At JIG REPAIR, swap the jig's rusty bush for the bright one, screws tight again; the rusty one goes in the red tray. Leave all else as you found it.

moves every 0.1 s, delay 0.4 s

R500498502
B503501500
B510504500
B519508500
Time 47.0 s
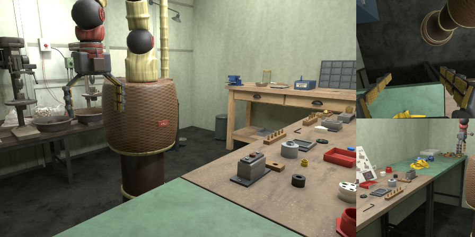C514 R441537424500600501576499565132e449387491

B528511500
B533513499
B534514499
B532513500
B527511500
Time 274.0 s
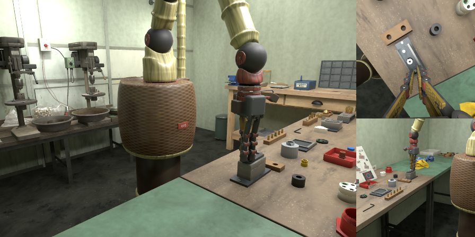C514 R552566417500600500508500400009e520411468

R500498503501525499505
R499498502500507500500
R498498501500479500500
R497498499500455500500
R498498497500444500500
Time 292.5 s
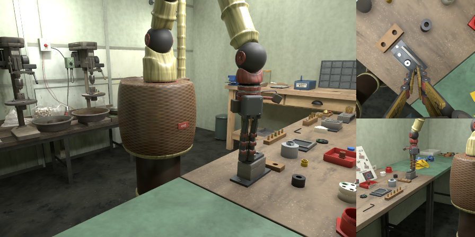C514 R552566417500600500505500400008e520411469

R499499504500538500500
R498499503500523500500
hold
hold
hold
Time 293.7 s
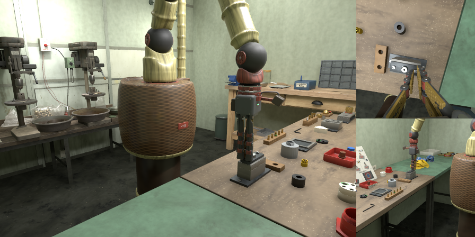C514 R552566417501600500445500416009e520411469

R500498499
R500490500
R499481502500500500540
R499473509500500500540
R498470516500500500540
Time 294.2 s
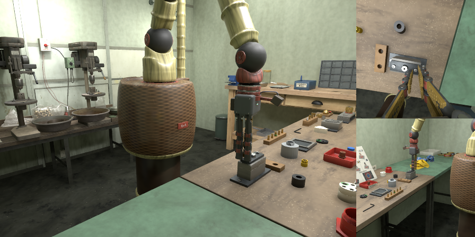C514 R552566418500600500445500416016e520411469

R498466524500500500540
R498465528500500500540
R499470524500500500540
R499479516501500500540
R499490508501500500534
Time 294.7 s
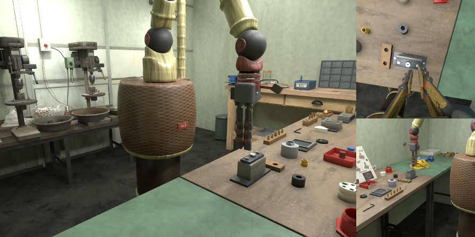C514 R552556421500600500445500416016e518403475

hold
hold
hold
hold
hold
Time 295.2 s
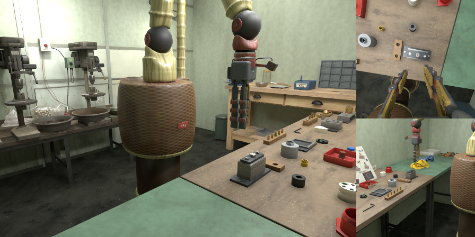C514 R551544431500600499445500416054e514393486

hold
hold
hold
hold
hold
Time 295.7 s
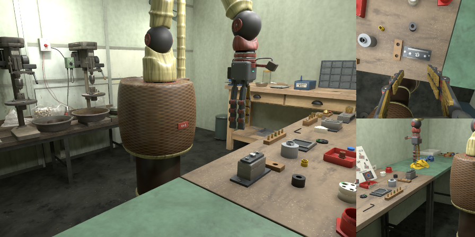C514 R551544431500600500445500416070e514393486

hold
hold
hold
hold
hold
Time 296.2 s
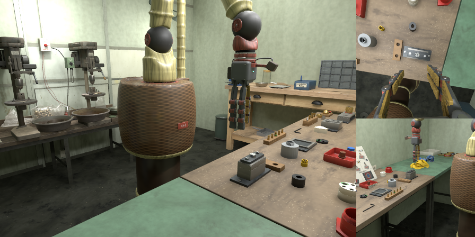C514 R551544431500600500445500416070e514393486

hold
hold
hold
hold
hold
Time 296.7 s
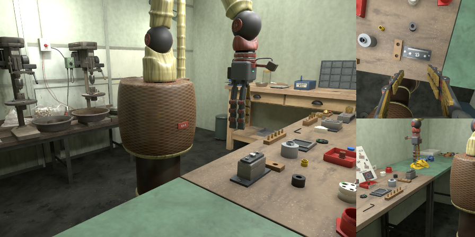C514 R551544431500600500445500416070e514393486

done
